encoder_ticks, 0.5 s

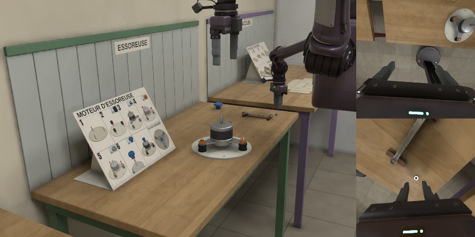R joints 88 67 -119 51 -65 18 34, 443 -628 54, 0 0 -100, 69 -73 0, 34. L joints 10 146 20 119 -78 62 132, 343 293 452, 0 0 -100, 0 -100 0, 110. Torso joints 796. Base. Camera -101 1292 619, 50 -81 -31, -86 -51 -3
3055,2811,697,2625,1304,2255,2438,34,2159,3710,2272,3407,1165,2752,3553,110,796,0,0,2048

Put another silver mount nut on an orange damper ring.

3048,2808,698,2619,1310,2258,2439,34,2159,3710,2272,3407,1165,2752,3554,110,796,0,0,2048
